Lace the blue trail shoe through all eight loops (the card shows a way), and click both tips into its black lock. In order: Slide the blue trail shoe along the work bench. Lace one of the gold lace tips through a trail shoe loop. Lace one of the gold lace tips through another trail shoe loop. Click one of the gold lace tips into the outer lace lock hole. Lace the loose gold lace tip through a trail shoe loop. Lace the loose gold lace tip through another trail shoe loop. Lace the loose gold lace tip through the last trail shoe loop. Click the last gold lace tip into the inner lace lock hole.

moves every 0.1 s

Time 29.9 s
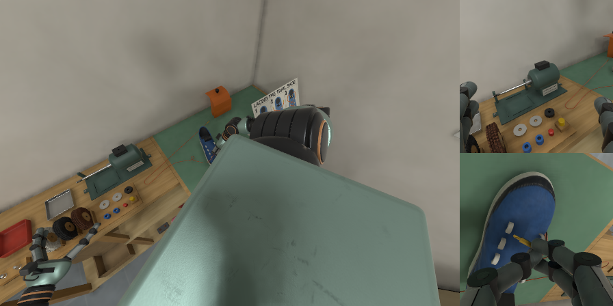C558 R482686369457590500456479413000t500498643i512503646m488502645e570594337 L367645266482519596597520514126t500575645i512426647m488426647e448629174 E438557

hold
hold
hold
R492507501
R486514503500501499500
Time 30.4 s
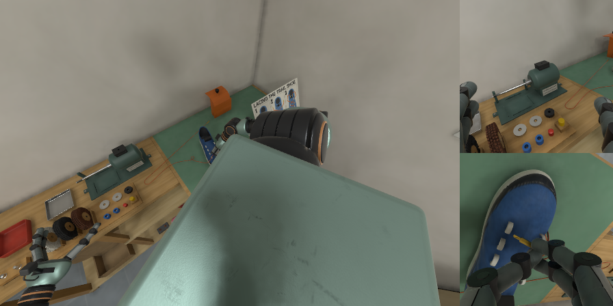C558 R480688370457590500456479413000t500498643i512503646m488502645e569597336 L367645266482519596597520514126t500575645i512426647m488426647e448629174 E438557

R489515502
R497511501
R504508502
R507505503
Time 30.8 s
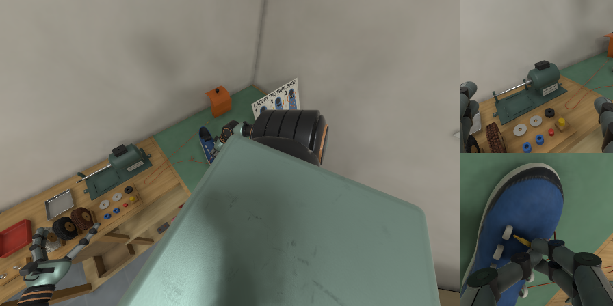C558 R480693371457590500455479413000t500498643i512503646m488502645e565605332 L367646266482519596597520514126t500575645i512426647m488426647e449629174 E438557

R508503503
R509503503
R509502504
R509501504
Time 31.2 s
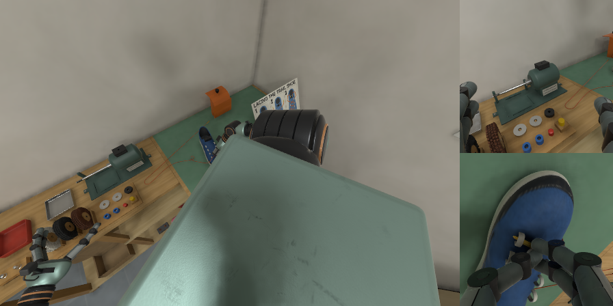C558 R483694373457590500455479413000t500498643i512503646m488502645e565604332 L367646266482519596597520514126t500575645i512426647m488426647e449629174 E438557

R507500502
R504500500
hold
hold
R500499499t500515491i500487493
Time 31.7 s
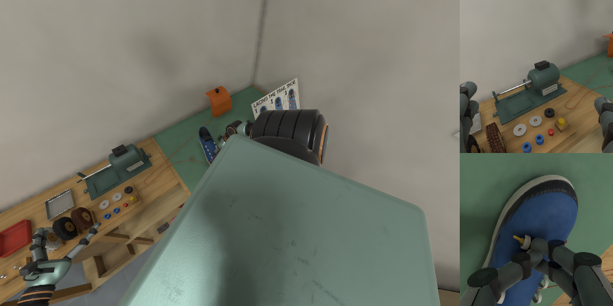C558 R484694373457590500455479413000t500498643i512503646m488502645e566603333 L367645266482519596597520514126t500575645i512426647m488426647e448629174 E438557

R500498499t500509494i500492495m500493496
R499496498t500497500i500503499m500504500
R499491497t500488502i500510501m500511502
R506478498t500488503i500512502m500511502
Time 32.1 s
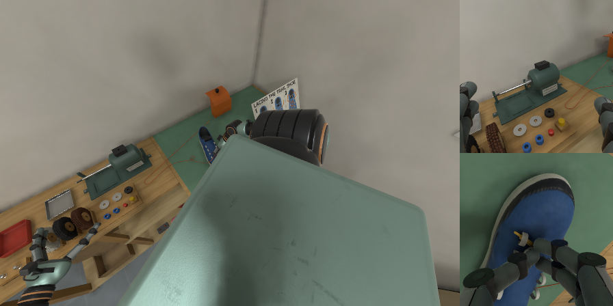C558 R484692373457590500455479413000t500492644i512508645m488508646e567602333 L367645266482519596597520514126t500575645i512426647m488426647e449629174 E438557

R512467498t500490502
R510475497i500505501
Ri500501500
R500498498
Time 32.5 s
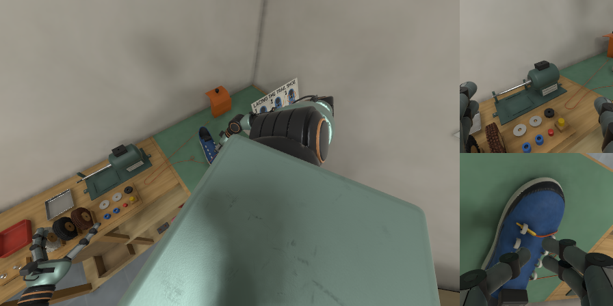C558 R487684372457590500455479413012t500485645i512514647m488514647e571588341 L367645266482519596597520514126t500575645i512426647m488426647e448629174 E438557

hold
hold
Rt500492503i500509502m500509502
Rt500473506i500528505m500528505
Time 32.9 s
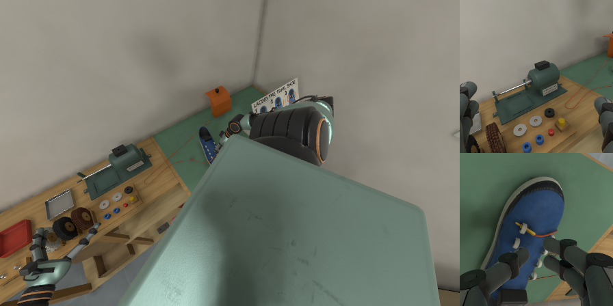C558 R487684372457590500455479413020t500481647i512518648m488518648e571588341 L367645266482519596597520514126t500575645i512426647m488426647e449629174 E438557

Rt500454504i500547503m500543503
Rt500448497i500550498m500550497
Rt500464494i500536495m500537495
Rt500481494m500521495
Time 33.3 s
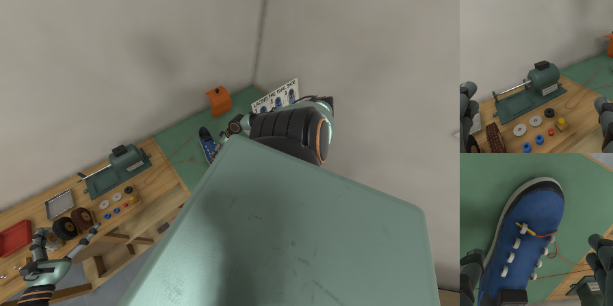C558 R487684372457590500455479413124t500428647i512570648m488570648e571588341 L367645266482519596597520514126t500575645i512426647m488426647e449629174 E438557

Rt500493497
hold
R501499499499502500500t500504500i500497500m500497500
R502499498492514501500t500513500i500489499m500488500
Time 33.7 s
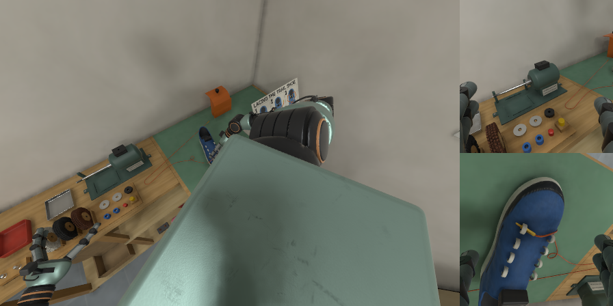C558 R487684372457590500453478415126t500427646i512571647m488571647e571588341 L367645266482519596597520514126t500575645i512426647m488426647e448629174 E438557

R504498497485527501500
R505499497482534501500t500511499i500490499m500490499
R505499498482535501500t500507500i500489500m500490500
R505500499481536501500t500506500i500488500m500489500
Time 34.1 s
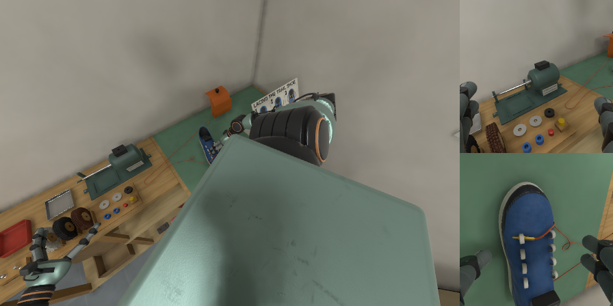C558 R488684372455589498421459454099t500441646i512557647m488557647e572586342 L367645266482519596597520514126t500575645i512426647m488426647e448629174 E438557

R505500499481535501500t500505500i500488500m500488500
R505501499481534501500t500506500i500488499m500489500
R505501500481535500500t500507500i500488494m500489495
R505501502481535500500t500508500i500488489m500488490
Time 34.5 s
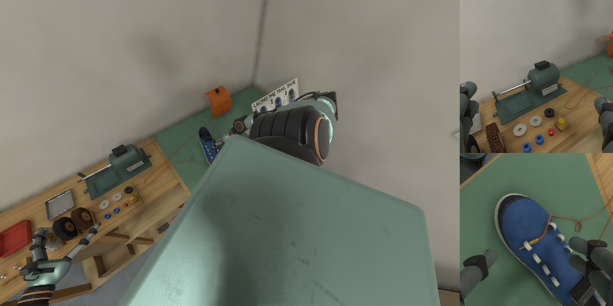C558 R490685372453588497412453509076t500448646i512541643m488542645e572585342 L367645266482519596597520514126t500575645i512426647m488426647e448629174 E438557

R504501502481534499500t500509499i500487485m500487484
R504501501481533499500t500509495i500489489m500489488
R504502501481534499500t500509492i500490494m500490493
R505503501481534500500t500509489i500490498m500490498
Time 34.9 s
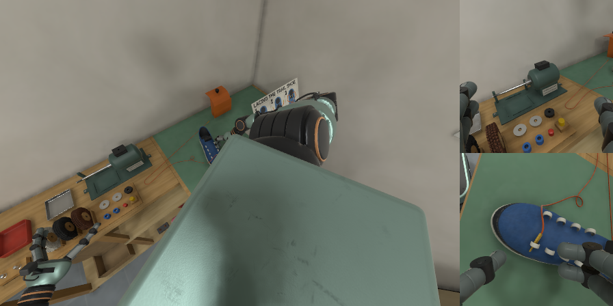C558 R492686373452588496428463559051t500460640i512527631m488528631e572585342 L367645266482519596597520514126t500575645i512426647m488426647e448629174 E438557

R506505501481535500500t500512488i500488500m500488500
R507506501480535500500t500510491i500488500m500488500
R506507501480535500500t500508495i500495500m500493500
R505508501480534500500t500506499i500495500m500495500
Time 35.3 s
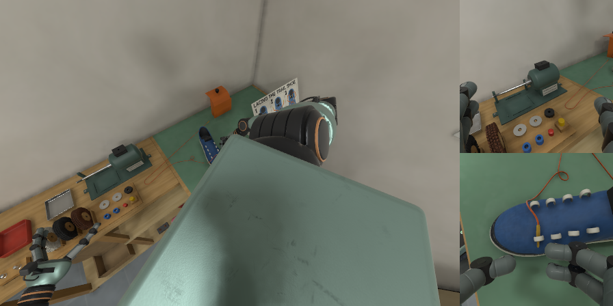C558 R494689374449586496467486593027t500472629i512516631m488516631e573588340 L367645266482519596597520514126t500575645i512426647m488426647e448629174 E438557

R505509499480535500500t500505500i500497500m500496500
R505510499480535500500t500510500i500497500
R504510499482532500500t500503499i500499499m500499499
R503506500488521500500t500506498i500495498m500495498
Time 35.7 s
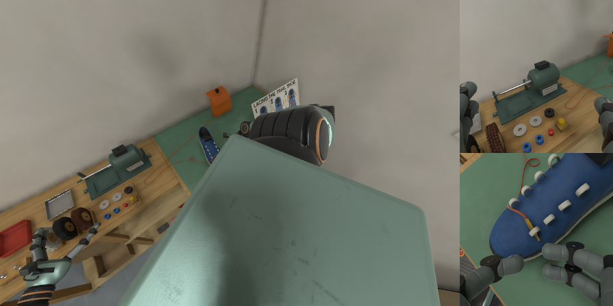C558 R495694374447585496513512598017t500479629i512513630m488513630e573592336 L367645266482519596597520514126t500575645i512426647m488426647e448629174 E438557

Rt500505500i500499500m500499500
R501499499500501500500
Rt500505501m500502501
R500500499t500503499i500498499m500498499
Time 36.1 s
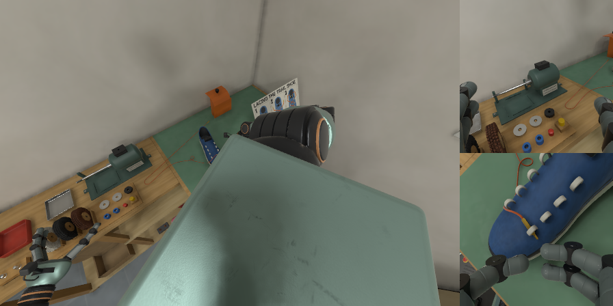C558 R496694374447585497516514598010t500485629i512512630m488512631e573593336 L367646266482519596597520514126t500575645i512426647m488426647e448629174 E438557

R494507499t500502500i500501500m500501500
R487515500
R486516499500501501500
R490512499
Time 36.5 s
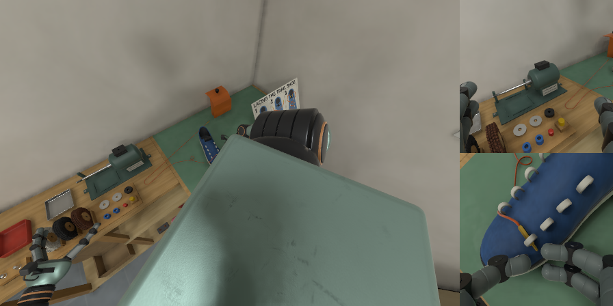C558 R491699374446584497517514598010t500486629i512513630m488513630e568601332 L367646266481519596597520514126t500575645i512426647m488426647e448629174 E438557

R495507498
R497504498
hold
hold
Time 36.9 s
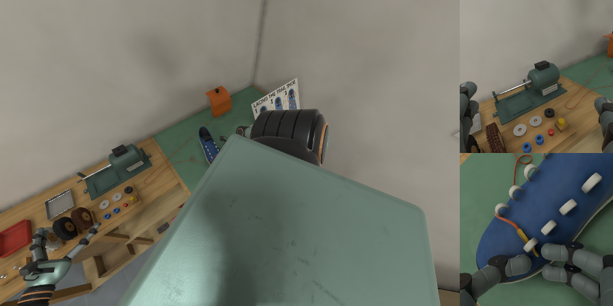C558 R490701374446584497517514598010t500486629i512513630m488513630e566604330 L367645266482519596597520514126t500575645i512426647m488426647e448629174 E438557

hold
Rt500504500i500496500m500496500
Rm500495500
Rt500504500i500495500
R500499499t500504500i500495500m500495500
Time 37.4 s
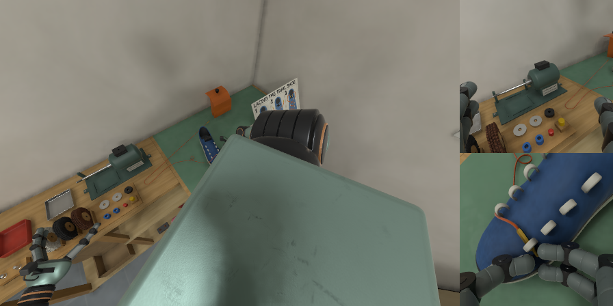C558 R490701374446584497517514598001t500490629i512509630m488508630e566604330 L367646266482519596597520514126t500575645i512426647m488426647e448629174 E438557

Ri500495500m500495500
Rt500503500i500496500
Rt500499500i500499500m500499500
Rt500502499i500498499m500498499
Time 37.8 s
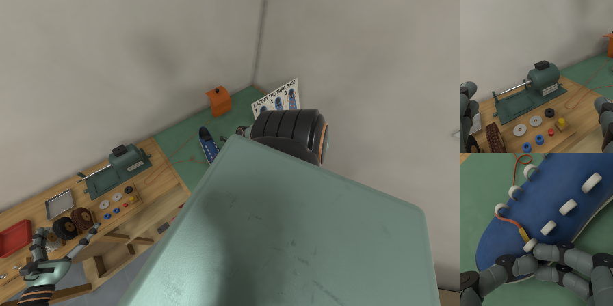C558 R490701374446584497517514598000t500492629i512505631m488505631e566605330 L367645266482519596597520514126t500575645i512426647m488426647e448629174 E438557

hold
Ri500498499
Rt500502499m500498499
R501499499500500499500
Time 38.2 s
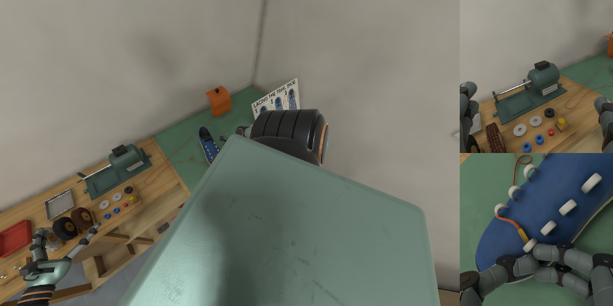C558 R490701374446584497517514598000t500493629i512505630m488504630e566605330 L367645266482519596597520514126t500575645i512426647m488426647e448629174 E438557

R503499500500502498500i500497499
R505499502499506496500
R506499502498509494500t500502499
R506499502498510493500
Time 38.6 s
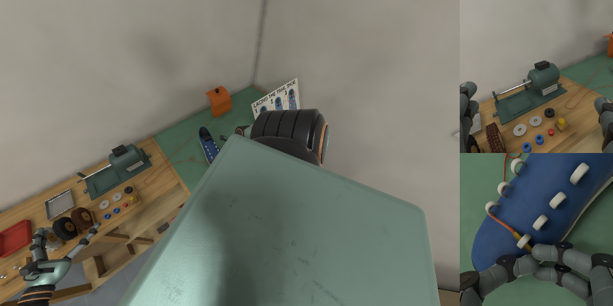C558 R492701375452588500526515595000t500493629i512504630m488503630e567604331 L367645266482519596597520514126t500575645i512426647m488426647e448629174 E438557

R505499502499509493500
R505500502499507494500t500502499
R505500502500504497500
R507501503
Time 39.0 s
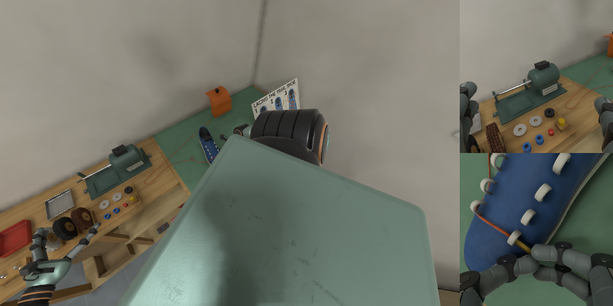C558 R494702377458591503535513593000t500494629i512504630m488503630e567603331 L367646266482519596597520514126t500575645i512426647m488426647e449629174 E438557

R508501505
R507502505t500502499
R508502505500500500500
R510503505
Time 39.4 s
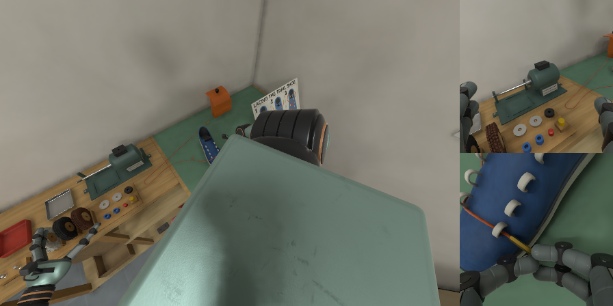C558 R497703379458591503535514593000t500494629i512504630m488503630e567603331 L367645266482519596597520514126t500575645i512426647m488426647e448629174 E438557

R511502506
R511502505m500498499
R508501503
hold
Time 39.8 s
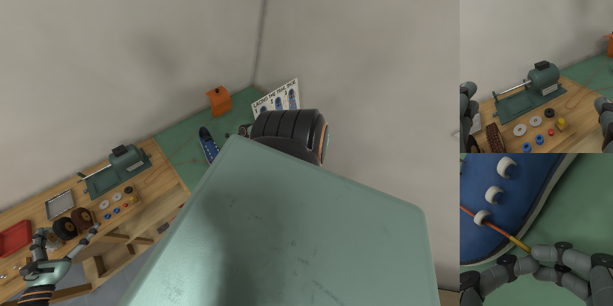C558 R501704381458591503535514593000t500494629i512504630m488503630e567603332 L367645266482519596597520514126t500575645i512426647m488426647e448629174 E438557

hold
hold
hold
hold
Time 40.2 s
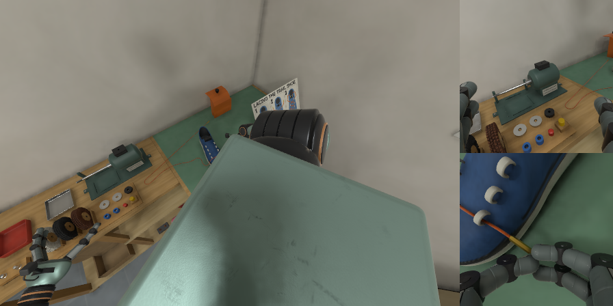C558 R501704381458591503535514593000t500494629i512504630m488503630e567603332 L367646266482519596597520514126t500575645i512426647m488426647e448629174 E438557

hold
hold
R517505502498500491500
R532511505496499483500
R539512507495500480500
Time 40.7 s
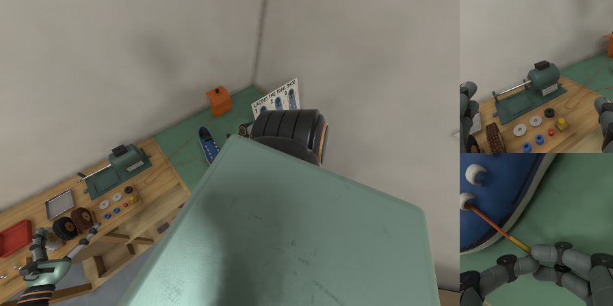C558 R507707382468595500536512592000t500494629i512504630m488503630e565603333 L367645266482519596597520514126t500575645i512426647m488426647e448629174 E438557

R535509507496501481500
R527505507498501484500
R520503507500501487500
R510503507501500492500
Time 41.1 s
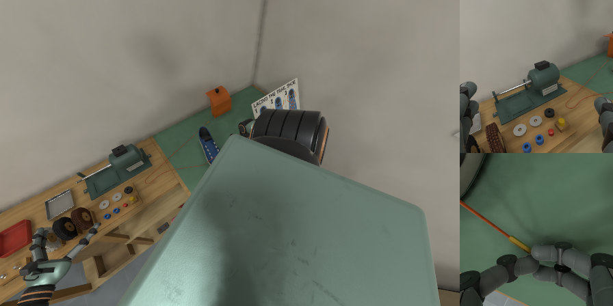C558 R519710385490599496540507592000t500494629i512504630m488503630e561605334 L367645266481519596597520514126t500575645i512426647m488426647e448629174 E438557

R502504505502500495500
R493506498501500498500
R489508493500500500500
R491506493
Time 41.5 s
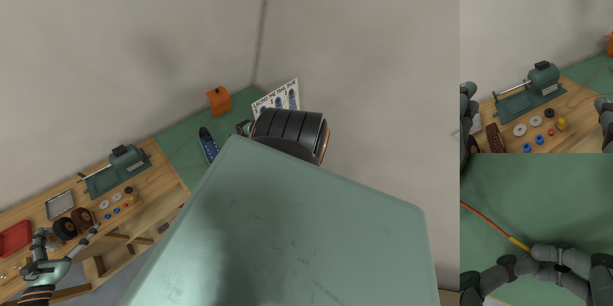C558 R517713385494600497540505592000t500494629i512504630m488503630e557609333 L367645266481519596597520514126t500575645i512426647m488426647e448629174 E438557

hold
hold
hold
hold
Rt500499500i500501500m500501500
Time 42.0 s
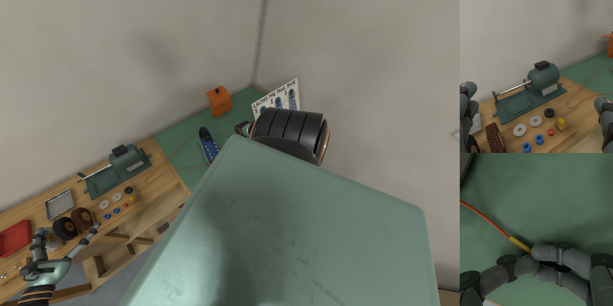C558 R517714385494600497540505592000t500494629i512504630m488503630e556609332 L367645266482519596597520514126t500575645i512426647m488426647e448629174 E438557

Rt500495500i500507500m500507500
Rt500491501i500510501m500510501
Ri500509501m500509501
hold
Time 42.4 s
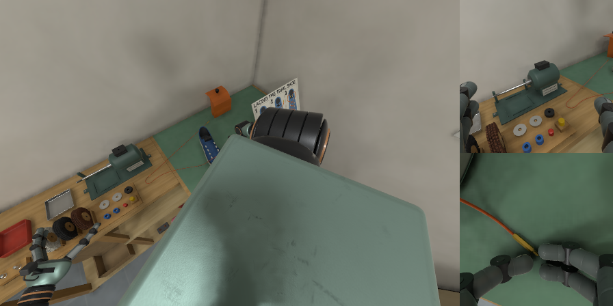C558 R517714385494600497540505592007t500487629i512511631m488511631e557609332 L367646266482519596597520514126t500575645i512426647m488426647e449629174 E438557

hold
hold
R500497499
R501490500
R501480500
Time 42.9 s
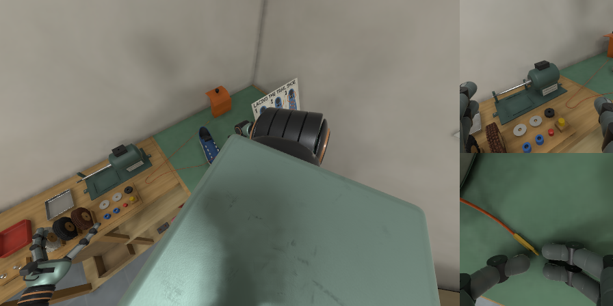C558 R517712385494600497540505592012t500485629i512514631m488514631e558608333 L367646266482519596597520514126t500575645i512426647m488426647e449629174 E438557

R501465500
R500456498
R500468497
R500486497
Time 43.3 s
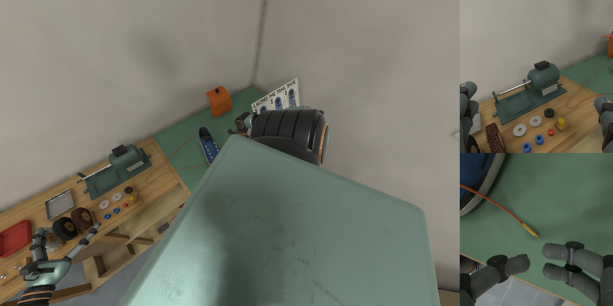C558 R517699385494600498540504592012t500485629i512514631m488514631e566596339 L367645266482519596597521514126t500575645i512426647m488426647e448629174 E438557

hold
hold
Rm500501500
Rt500493507i500507506m500507506
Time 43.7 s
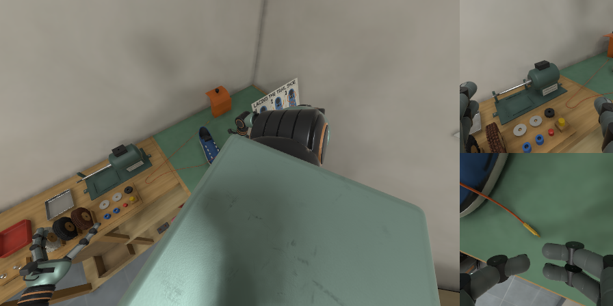C558 R517698385494600497540505592012t500485629i512514631m488514631e567596339 L367646266482519596597520514126t500575645i512426647m488426647e449629174 E438557

Rt500476516i500525516m500525516
Rt500457517i500541517m500541517
Rt500450510i500548510m500548510
Rt500465502
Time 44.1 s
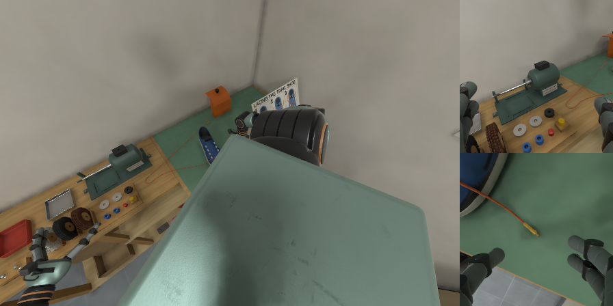C558 R517698385494600497540505592089t500446648i512551649m488552649e567596339 L367645266482519596597520514126t500575645i512426647m488426647e448629174 E438557

Rt500479497i500521498m500521498
Ri500510497m500510497
Ri500506498
R500499499500497500500t500503499i500498499m500498499
